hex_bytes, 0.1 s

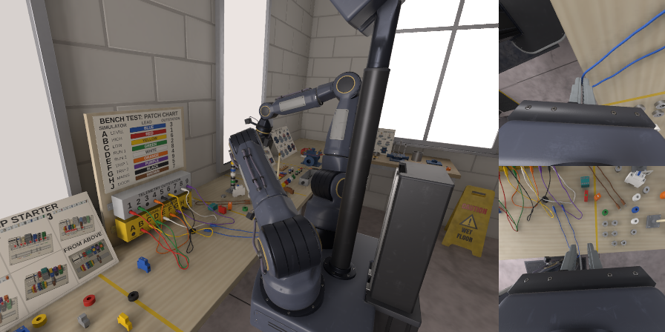R 37 316 1059, -22 97 13, 50 0 86, 21. L 112 634 943, 16 98 11, -54 0 84, 3. Base. Camera 679, 1 32 95, 100 -4 0

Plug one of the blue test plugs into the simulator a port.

800800800800800800CFF8627AA7ED84080D8EDFFF800800800
